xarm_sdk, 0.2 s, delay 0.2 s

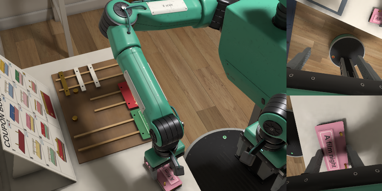R 523 61 25, 0 -1 -100, 100 -3 0, 57. L 401 280 233, 0 0 -100, 0 -100 0, 110. Base. Camera 905 539 1059, -36 -56 -75, -84 54 0
right.set_servo_cartesian([522.8, 61.1, 25.4, -179.9, 0.7, 88.4])
right.set_gripper_position(439)
left.set_servo_cartesian([400.8, 279.6, 232.9, 180.0, 0.1, 0.0])
left.set_gripper_position(850)
base.move(0.0, 0.0, 0.0)

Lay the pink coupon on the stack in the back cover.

right.set_servo_cartesian([523.1, 61.6, 24.5, -179.9, 0.7, 88.4])
right.set_gripper_position(516)
left.set_servo_cartesian([400.7, 279.8, 232.9, 180.0, 0.1, 0.0])
